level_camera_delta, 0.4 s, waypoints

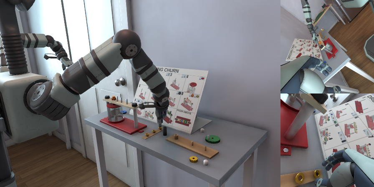R 63 430 977, 0 100 3, 10 -3 99, 28, tips 12 19 104, 20 60 105, 5 60 105, -8 33 55. L -455 239 1340, 0 100 1, -80 0 60, 35, tips 13 -15 104, 20 -63 105, 5 -63 105, -8 -34 56. Base. Camera 469, -2 27 96, 100 7 0

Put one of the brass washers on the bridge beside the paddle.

R499500502500500500501t500500500i500500500m500500500r500501499 L500500500500500500499t500500501i500500500m500500500r500500500
